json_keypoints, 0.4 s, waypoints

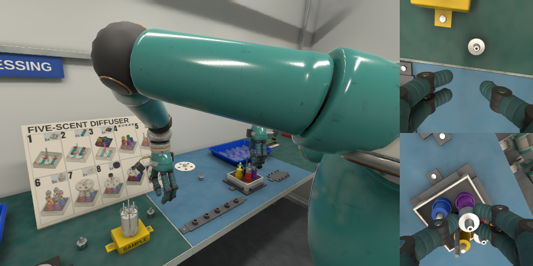R 423 -130 110, -6 3 -100, -88 48 6, 13, tips 0 -15 145, 12 15 146, -12 15 146. L 485 259 67, -6 -1 -100, 100 6 -6, 29, tips 0 24 146, 12 -23 147, -12 -23 147. Base. Camera 2 522 436, 74 -61 -28, -63 -78 5
{"right": {"points": [429.9, -132.8, 230.2, 437.3, -137.6, 109.4, 408.2, -121.7, 111.5], "thumb": [0.0, -15.0, 144.7], "index": [11.5, 15.4, 146.4], "middle": [-11.5, 15.2, 146.1]}, "left": {"points": [492.2, 260.0, 186.8, 509.3, 260.4, 65.5, 460.2, 257.4, 68.6], "thumb": [0.0, 23.5, 145.6], "index": [11.5, -22.7, 146.8], "middle": [-11.5, -23.1, 146.6]}, "base": [0.0, 0.0, 0.000]}

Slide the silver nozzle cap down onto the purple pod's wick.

{"right": {"points": [430.6, -133.4, 230.9, 432.1, -135.1, 110.6, 414.6, -125.5, 111.8], "thumb": [0.0, -5.1, 140.1], "index": [11.5, 7.2, 143.1], "middle": [-11.5, 6.4, 143.3]}, "left": {"points": [497.0, 298.9, 174.9, 515.4, 298.8, 53.7, 465.7, 297.0, 56.4], "thumb": [0.0, 23.6, 145.6], "index": [11.5, -22.4, 147.4], "middle": [-11.5, -22.7, 147.3]}, "base": [0.6, 0.2, 0.000]}
